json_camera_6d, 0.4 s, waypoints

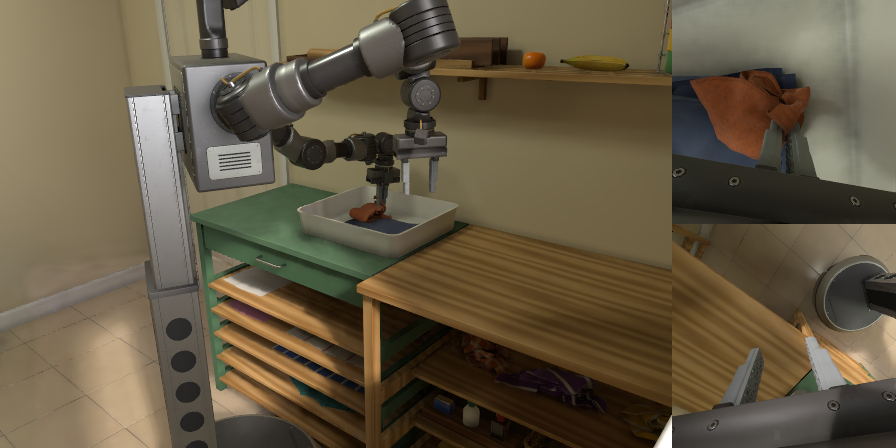R 186 -81 1309, 4 94 34, -99 8 -10, 48. L 160 -78 2071, -5 95 30, 92 -7 38, 7. Base. Camera 704, -4 -94 -34
{"right": {"position": [0.186, -0.081, 1.309], "rotation": [0.121, 0.331, -0.936, -0.992, 0.077, -0.102], "gripper": 0.048}, "left": {"position": [0.160, -0.078, 2.071], "rotation": [-0.387, -0.296, 0.873, 0.921, -0.071, 0.384], "gripper": 0.007}, "base": [0.000, 0.000, 0.000]}

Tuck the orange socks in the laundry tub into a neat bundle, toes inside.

{"right": {"position": [0.186, -0.081, 1.309], "rotation": [0.121, 0.331, -0.936, -0.992, 0.077, -0.102], "gripper": 0.048}, "left": {"position": [0.156, -0.072, 2.072], "rotation": [-0.387, -0.298, 0.873, 0.921, -0.086, 0.379], "gripper": 0.008}, "base": [0.000, 0.000, 0.000]}
